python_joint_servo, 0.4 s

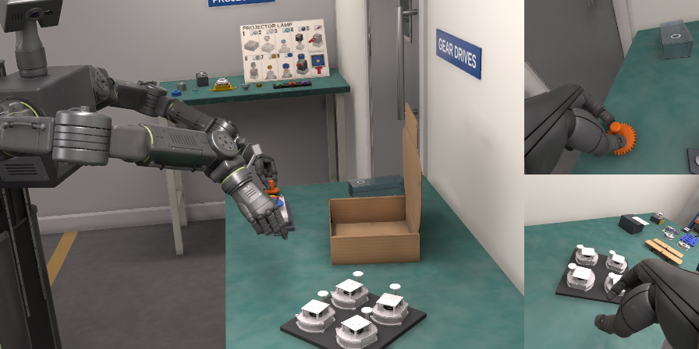R joints 101 39 -116 99 -130 71 -45, 623 -197 142, 32 22 -92, 59 -81 1, 12, tips 13 22 105, 13 57 106, 6 36 62, -8 34 55, -18 33 50. L joints 22 72 -45 112 23 -59 111, 505 383 30, 31 -25 -92, -62 -78 0, 2, tips 13 -28 105, 14 -48 106, 6 -37 56, -8 -34 50, -18 -33 46. Torso joints 702. Base. Camera 853 -1475 708, -19 93 -32, 98 17 -7
right.servo_j([1.760, 0.673, -2.025, 1.723, -2.273, 1.244, -0.793])
right.gripper.move(0.012)
right.move_thumb(0.013, 0.022, 0.105)
right.move_index(0.013, 0.057, 0.106)
right.move_middle(0.006, 0.036, 0.062)
right.move_ring(-0.008, 0.034, 0.055)
right.move_little(-0.018, 0.033, 0.050)
left.servo_j([0.383, 1.263, -0.781, 1.953, 0.410, -1.024, 1.938])
left.gripper.move(0.002)
left.move_thumb(0.013, -0.028, 0.105)
left.move_index(0.014, -0.048, 0.106)
left.move_middle(0.006, -0.037, 0.056)
left.move_ring(-0.008, -0.034, 0.050)
left.move_little(-0.018, -0.033, 0.046)
torso.move(0.702)
base.move(0.000, 0.000, 0.000)

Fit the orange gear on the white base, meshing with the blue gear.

right.move_middle(0.006, 0.037, 0.062)
right.move_ring(-0.009, 0.034, 0.055)
right.move_little(-0.017, 0.033, 0.050)
left.servo_j([0.525, 1.280, -0.734, 2.071, 0.620, -1.092, 1.695])
left.gripper.move(0.000)
left.move_thumb(0.014, -0.038, 0.102)
left.move_index(0.014, -0.039, 0.103)
left.move_middle(0.006, -0.037, 0.055)
left.move_ring(-0.009, -0.035, 0.049)
left.move_little(-0.018, -0.034, 0.045)
